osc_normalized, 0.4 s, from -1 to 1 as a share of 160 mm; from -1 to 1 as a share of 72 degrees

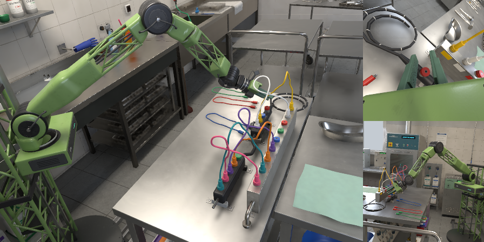R 1171 -46 117, 78 -32 -53, 5 -82 57, 28. Base. Camera 510 -1183 829, 14 84 -53, 96 -24 -12

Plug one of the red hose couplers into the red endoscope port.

[-0.076, 0.191, -0.090, -0.128, 0.139, 0.323, 0.45, 0.000, 0.000, 0.000]
